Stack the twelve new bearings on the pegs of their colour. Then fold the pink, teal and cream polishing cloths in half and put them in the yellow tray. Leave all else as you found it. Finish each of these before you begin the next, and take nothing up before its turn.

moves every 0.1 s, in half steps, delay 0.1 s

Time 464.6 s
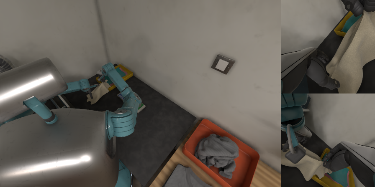C550 R422691444497600504432495573000t515541624i521554626m504554624e486669376 L391716428505600493559491420076t515499624i521408626m504408626e347649367

hold
Rt501509497
L499504502
L499508502
L500514503502500501500
L499516504
L499514504
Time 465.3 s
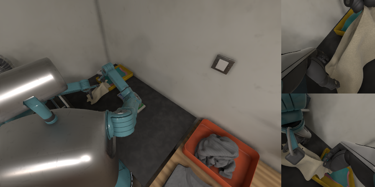C550 R422691444497600504432495573000t515541624i521554626m504554624e486669376 L391718429504600494559492420076t515499624i521408626m504408626e347650367

L499510502t501497500i500502500m500502500
L500506500502500501500i500501500m500501500
Lt501493500i500504500m500502499
L500502500502500501500t500496500m500504500
Li500501500m500501500
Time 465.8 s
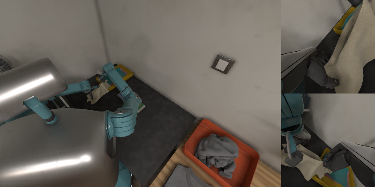C550 R422691444497600504432495573000t515541624i521554626m504554624e486669376 L391720429504600494559493420068t516494624i521411626m504410625e348651367

L500500500503500500500t500494500i500504500m500503500
Lt500496500m500504500
L500502500502500501500t500496500i500504500m500505500
Lt500496500i500504500m500505500
L501500498i500504500m500505500
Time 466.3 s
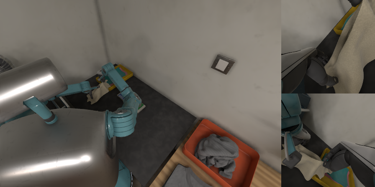C550 R422691444497600504432495573000t515541624i521554626m504554624e486669376 L391721429503600496559495419058t516489624i521416626m504416625e348652367

L501500498502500501500t500496500i500505500m500505500
Lt499496500i500505500m500505500
Li500505500m500505500
Lt500496500i500505500m500505500
L500500500502500501500t500496500i500506500m500505500
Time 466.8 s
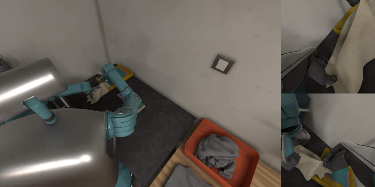C550 R422691444497600504432495573000t515541624i521554626m504554624e486669376 L391721429502600497559496419045t515483624i521423626m505424625e348652367

Lt500496500i500506500m500505500
L500502500502500501500t500496500i500506500m500505500
Lt500496500i500505500m500505500
Lt500496500i500506500m500505500
L501500498502500501500t500495500m500505500
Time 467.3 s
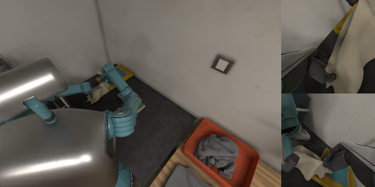C550 R422691444497600504432495573000t515541624i521554626m504554624e486669376 L391721429502600498559497419031t515477625i521432626m505431625e349652367

Lt500495500i500506500m500505500
Lt500495500m500505500
L498502499502500501500t500495500i500505500m500505500
Lt500495500m499505500
Lt500495500i500505500m499505500
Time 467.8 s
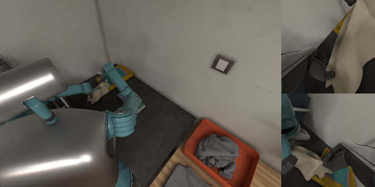C550 R422691444497600504432495573000t515541624i521554626m504554624e486669376 L391721429501600499559499419016t515470625i521440626m505439626e349652367

L500500500502500501500t500495500m500504500
Lt500495500
Lt500497499i500503499
Lt500494498i500506498m500503499
Lt500491497i499508497m500504498
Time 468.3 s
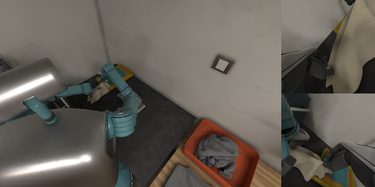C550 R422691444497600504432495573000t515541624i521554626m504554624e486669376 L391721429500600500559500419003t516463624i521446625m504444625e349652367

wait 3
Lt501495499
Lt501494498
L500498500t501493498m500502500
L498494499i500506498
L497488495
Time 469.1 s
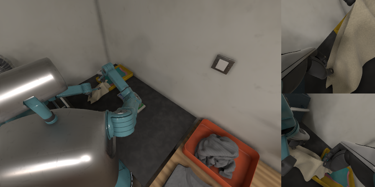C550 R422691444497600504432495573000t515541624i521554626m504554624e486669376 L391721429500600500559500419000t515461623i521447625m504447624e349652367

L495484493m500502499
L495478490t501492497i500507498
L495472488502498501500m500502499e483480501
L493470486
R498500499 L493470486
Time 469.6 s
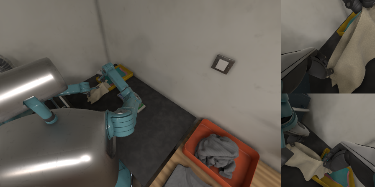C550 R422691444497600504432495573000t515541624i521554626m504554624e486669376 L389715426500600501560501420000t515461623i522448625m504448624e345650367

R496500499501500498500 L493472486
L492470485502498501500
R496498499 L493472484
L493472484500498500500
R496500499 L495472485500498500500
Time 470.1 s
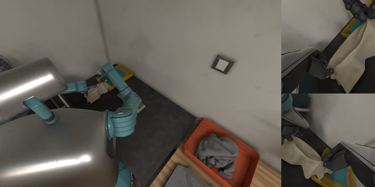C550 R421691444498600505432495573000t515541624i521554626m504554624e485669376 L387707422499600502560502420000t515461623i522448625m504448624e340646367

R494500498 L495472485
R493500496499498502500 L494472482499498502500
R493500496 L496472480499496502500
R493500496 L496474480e490482502
R491500495498500499500 L496474480502498501500
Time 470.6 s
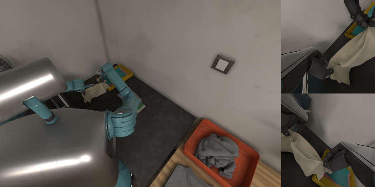C550 R419691444497600504431495572000t515541624i521554626m504554624e485669376 L386700418499600502562502422000t515461623i522448625m504448624e337643366

R490500497 L496474480502496501500
R490500497497498500500 L497474482
R493500496 L497478485
R495500496 L498484487500498500500
R495500496 L498490490
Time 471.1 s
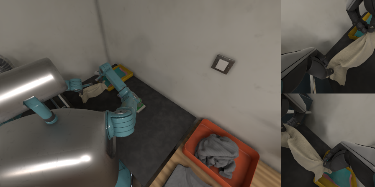C550 R417691442497600503430496572000t515541624i521554626m504554624e483669377 L385693413498600503564504423000t515461623i522448625m504448624e334640366

L500494494499498502500
hold
hold
L500500500
hold
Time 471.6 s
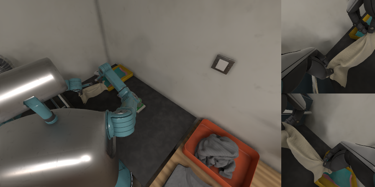C550 R416691442497600503430496572000t515541624i521554626m504554624e483669377 L385692412497600503565504424000t515461623i522448625m504448624e334639366

hold
hold
hold
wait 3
R503500500 L504498501
R509498502 L509498502501502498500
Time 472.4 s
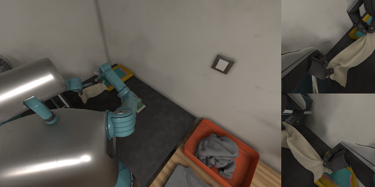C550 R416691442497600503430496572000t515541624i521554626m504554624e483669377 L385692412497600503565504424000t515461623i522448625m504448624e334639366

R516496506 L516494506501504498500
R525492508501502498500 L523492507501506498500
R535490509503502500500 L533490510504506498500
R541490511504502501500 L539488513505508497500
R548490515504504501500 L544486517505510497500
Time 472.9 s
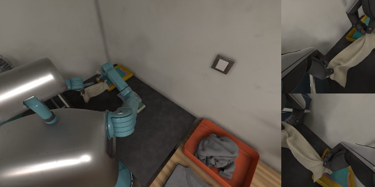C550 R422689443498600504431496572000t515541624i521554626m504554624e486669377 L390691414499600504562504421000t515461623i522448625m504448624e337639368

R551488517504504498500 L547486519505510497500e533488510
R551490520504504498500 L550488522505510497500e536488510
R551492520506504500500 L550492522505510497500e535494509
R550498522504504501500 L550496522505510497500e533500507
R549500523506504500500 L549498523507512495500e532500506
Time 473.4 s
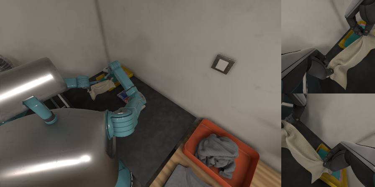C550 R435687448498600508433493574000t515541624i521554626m504554624e494668375 L403688419502600509555506416000t516461623i522448625m504448624e346637370

R552500526507504501500 L549498526507512495500
R553500527507504501500 L552500529507512495500
R556500530507506501500 L555502531505512494500
R556502533507506501500 L554502533505514494500
R556502533509506502500 L554500533507514495500
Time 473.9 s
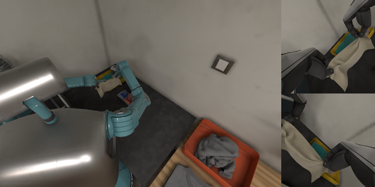C550 R449687455498599514437488576000t515541624i521554626m504554624e501667374 L417687426508599513546508411000t516461623i522448625m504448624e356637371

R555502534509506502500 L555500534507514495500
R555502534510508501500 L554502536508512494500e543498500
R552502534510506501500 L549502535508512494500
R549504532510506501500 L545502533508512494500
R545504531509506502500 L542502531507510492500
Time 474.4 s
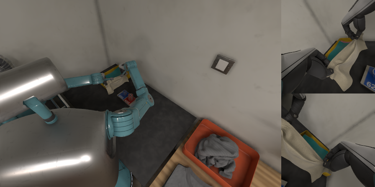C550 R464687464498597522441481579000t515541624i521554626m504554624e506666373 L431688435514598517535511407000t516461623i522448625m504448624e368638371

R537506527509504502500 L536504528507508492500
R532506527510502501500 L532504527508506494500
R524508524510502501500 L523508525508504494500
R519512521510502501500 L514514520509502492500
R510528519509500502500 L510526516509500492500
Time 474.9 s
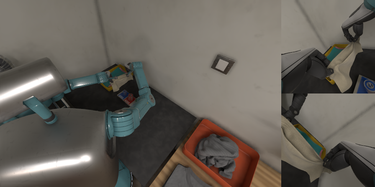C550 R473689472497595530444473578000t515541624i521554626m504554624e508665372 L441689443521595522529515406000t516461623i522448625m504448624e376640369

R504540517507498501500 L507538514511500494500
R501542511506498500500 L504542511510500495500e509536489
R499536507506498500500 L500536506508500497500e505534491
R498524506 L499524504
R499514504503498500500 L497514503504498498500
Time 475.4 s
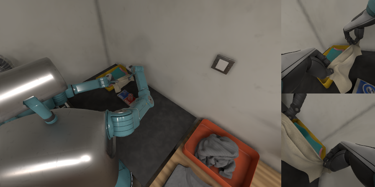C550 R475698476496593536443468576000t515541624i521554626m504554624e506668372 L443698446526592529530521407000t516461623i522448625m504448624e379647367

L499508502
hold
hold
hold
hold
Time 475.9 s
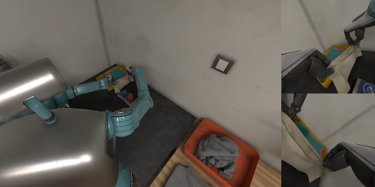C550 R475699476496593537443467575000t515541624i521554626m504554624e505668372 L443700447526591531531522408000t516461623i522448625m504448624e379649366

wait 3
B501501500
B508506500
B521514500
B532521500
B537525499
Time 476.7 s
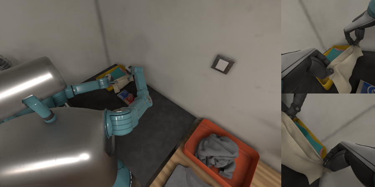C550 R472699479496593538443467575000t515541624i521554626m504554624e502668375 L440699450526591531531523408000t516461623i522448625m504448624e376649370

R499502502 B534524499
B525517500
B511508500
hold
hold
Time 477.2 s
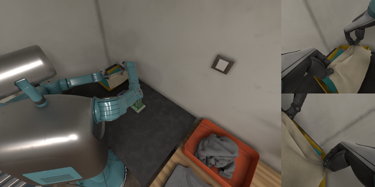C550 R458700494496593537443468575000t515541624i521554626m504554624e489668389 L426700465526591531531522407000t516461623i522448625m504448624e363649384

hold
hold
hold
hold
hold
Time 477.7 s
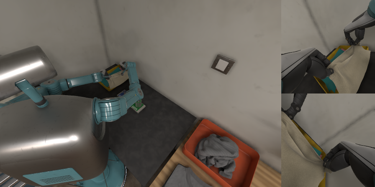C550 R459699493496593537443467575000t515541624i521554626m504554624e489668388 L427700463526591531531522408000t516461623i522448625m504448624e364649383

hold
hold
hold
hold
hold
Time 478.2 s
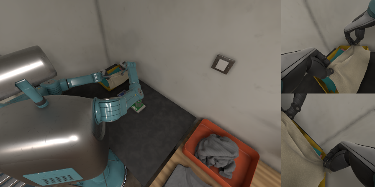C550 R459699493496593537443467575000t515541624i521554626m504554624e489668388 L427700463526591531531522408000t516461623i522448625m504448624e364649383

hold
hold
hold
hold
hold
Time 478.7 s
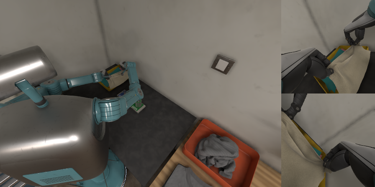C550 R459699493496593537443467575000t515541624i521554626m504554624e489668388 L427700463526591531531522408000t516461623i522448625m504448624e364649383

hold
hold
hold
R499504502 L499504502
R497506503502500501500 L496506502503498500500
R493512505504500501500 L495512503
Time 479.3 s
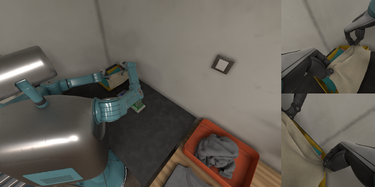C550 R459700493496593538443467575000t515541624i521554626m504554624e489668388 L427700464526591532531523408000t516461623i522448625m504448624e364649383

R489518506506500502500 L490518505504498501500
R487522510509500502500 L488522508507496501500
R484524513509502502500 L485522511508496499500
R483522514508504499500 L487520512507496498500
R481518516508504499500 L483520514506498500500e502522491
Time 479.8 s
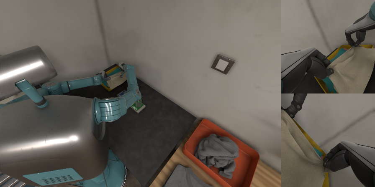C550 R456705496495590543444461573000t515541624i521554626m504554624e486670388 L424705466525590537534527410000t516461623i522448625m504448624e364652382

R480516517510504498500 L483516514507498498500
R480514517510506498500 L480516517507498498500
R479512519511508496500 L482512518505500497500
R477510520511508496500 L482512518507500495500
R477510520511510496500 L479510519507500495500
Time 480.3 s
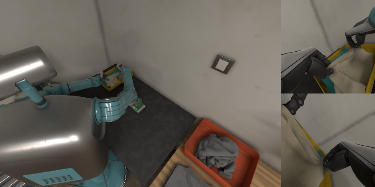C550 R451709501499586551447456573000t515541624i521554626m504554624e479671390 L420709471527587542535531412000t516461623i522448625m504448624e364656380

R479508519511510496500 L478510516504500495500
R480506517511510494500 L478508516504502495500
R480506517511510494500 L481506516504502495500
R480506514511510494500 L484504513503502497500
R482506511510508495500 L487504510503502497500
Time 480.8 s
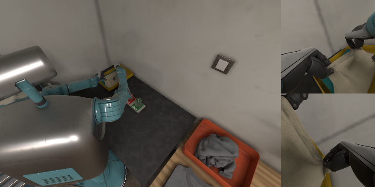C550 R445711507509580560452451573000t515541624i521554626m504554624e467671392 L414711475531584545536533413000t516461623i522448625m504448624e362657380

R488504508507504495500 L489502509
R493502505503502497500 L492502506501500498500
R497500503501502498500
hold
hold
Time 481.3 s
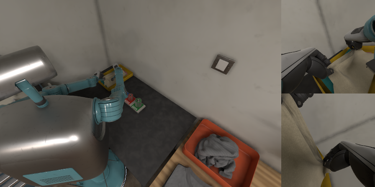C550 R443711508512578562452450572000t515541624i521554626m504554624e464670392 L413712477532583546536534413000t516461623i522448625m504448624e362658380

hold
hold
hold
R503500500
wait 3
R500502500 L500502500501500498500
R500504500500502500500 L500504500
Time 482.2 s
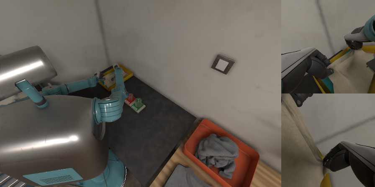C550 R443711508512578562452450572000t515541624i521554626m504554624e464670392 L413712477532583546536534413000t516461623i522448625m504448624e362658380

R498508499501504498500 L498510499503502497500
R500512497503504497500 L496514499502502494500
R498514496 L494516500501502496500
R498510499501502498500 L494512500501502496500
R498508499501504498500 L494510500
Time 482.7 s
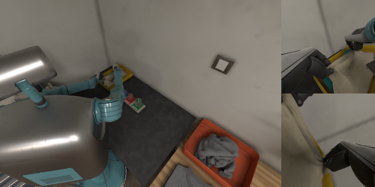C550 R443714507515577562453450573000t515541624i521554626m504554624e461671392 L412715477536581546536534413000t516461623i522448625m504448624e362659379

R494506498 L490508502501500498500
R493506499501502496500 L490506502501500498500
R493506499 L489504504501498498500
R492502501 L486502507501498498500
R493502499 L486500507
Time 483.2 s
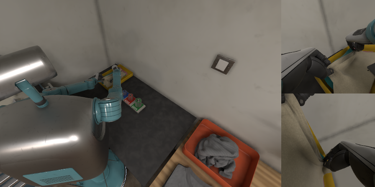C550 R442715507518576563454450573000t515541624i521554626m504554624e458671391 L410716478537580547537534413000t516461623i522448625m504448624e361661379

R493500499 L485500505501498498500
R493500499 L485500505
R493500499 L486502507500498497500
R494500500 L488500505
R496500499 L492500503501500498500
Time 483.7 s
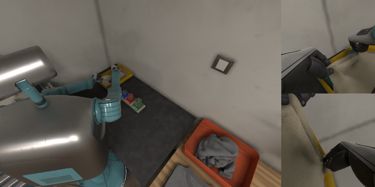C550 R440715507518576563454450573000t515541624i521554626m504554624e456671391 L406717479538579548539534414000t516461623i522448625m504448624e360661379

L493500502
L496500502
hold
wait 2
R499498502t501506498i500495498m501500500 Lt500494498i499504498m501500500
Rt501498500i500502499m500505501 L500498500t500501500i499497500m500494501
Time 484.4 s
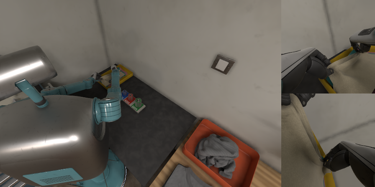C550 R439715507518576563454450573000t515541624i521554626m504554624e456671391 L405716480538579548539534414000t516461623i522448625m504448624e359661379

R497496503t501489501i500510500m500511501 L499496502t500510501i499488500m500487501
R496494505t500485501i500513500m499512501 L497494503t500513501i500486500m499486501
R496494505500500503500 L497494503
R495496503m500504500 L497496503m500496500
R496494505 L497496503
